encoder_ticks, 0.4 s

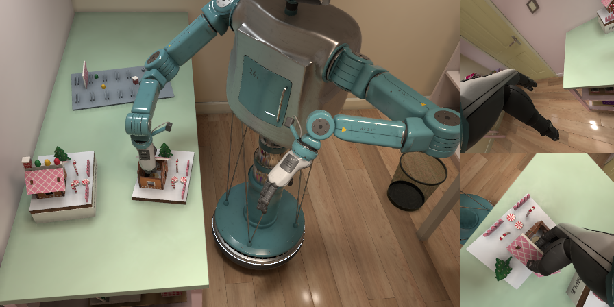R joints 55 21 -59 72 52 -96 -2, 455 -188 98, -51 -46 -73, 53 50 -68, 19, tips 15 30 124, 21 64 125, 5 64 126. L joints 118 78 -114 137 60 -68 66, 412 294 313, 0 0 -100, -100 0 0, 96, tips 15 12 123, 21 -106 124, 4 -106 125. Torso joints 378. Base. Camera 995 622 1162, -52 -44 -73, -69 72 6
2679,2289,1372,2865,2644,950,2022,19,15,30,124,21,64,125,5,64,126,3394,2930,756,3602,2731,1273,2794,96,15,12,123,21,-106,124,4,-106,125,378,0,0,2048

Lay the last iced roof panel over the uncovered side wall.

2722,2250,1377,2817,2651,927,2014,19,15,30,124,21,63,125,5,64,126,3394,2930,756,3602,2731,1273,2794,96,15,12,123,21,-106,124,4,-106,125,378,0,0,2048
